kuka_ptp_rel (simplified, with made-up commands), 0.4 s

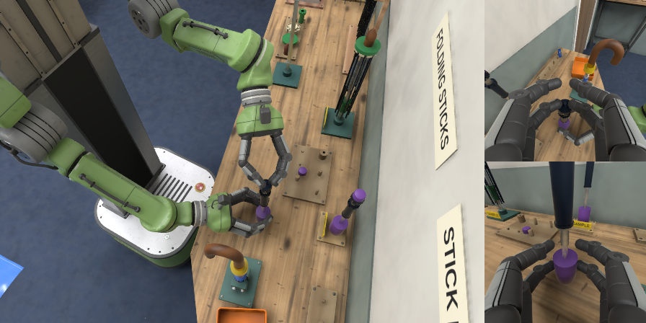R joints -4 -17 21 58 111 -38 -15, 519 -37 48, 76 58 -31, 61 -80 0, 29, tips 18 -23 147, 18 22 147, -18 23 147, -18 -23 147. L joints -13 -23 40 88 59 -72 65, 522 -41 235, 51 -67 -54, -80 -60 0, 10, tips 18 13 146, 18 -13 146, -18 -12 146, -18 13 146. Torso joints 783. Base. Camera 633 -322 832, -26 43 -87, 88 48 -2

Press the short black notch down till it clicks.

R: PTP_REL {A1 0.02, A2 0.14, A3 -0.05, A4 -0.12, A5 -0.01, A6 -0.03, A7 0.03}
R: GRIP(29.4)
L: PTP_REL {A1 -0.20, A2 0.10, A3 -1.80, A4 -1.04, A5 -0.53, A6 3.06, A7 -2.33}
L: GRIP(3.5)
L: SET_thumb({thumb_x 0.0, thumb_y 1.3, thumb_z 0.1})
L: SET_index({index_x 0.0, index_y -1.0, index_z 0.7})
L: SET_middle({middle_x 0.0, middle_y -2.1, middle_z 0.6})
L: SET_ring({ring_x 0.0, ring_y 1.6, ring_z 0.7})
